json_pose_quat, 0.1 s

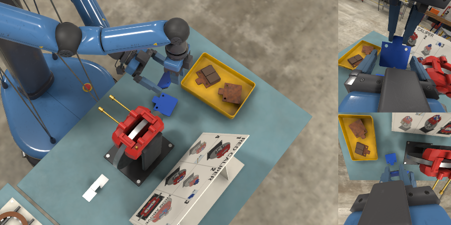R 585 163 298, 15 -8 -98, 26 -96 12, 26. L 542 146 257, 93 21 -30, 26 -96 13, 94. Base. Camera 950 -411 1716, -20 30 -93, 77 64 4
{"right": {"position": [0.585, 0.163, 0.298], "rotation": [0.051, 0.987, 0.135, 0.071], "gripper": 0.026}, "left": {"position": [0.542, 0.146, 0.257], "rotation": [0.025, -0.793, -0.142, -0.592], "gripper": 0.094}, "base": [0.000, 0.000, 0.000]}

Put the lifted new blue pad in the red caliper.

{"right": {"position": [0.585, 0.160, 0.304], "rotation": [0.051, 0.987, 0.134, 0.078], "gripper": 0.000}, "left": {"position": [0.509, 0.140, 0.259], "rotation": [0.026, -0.801, -0.142, -0.581]}}
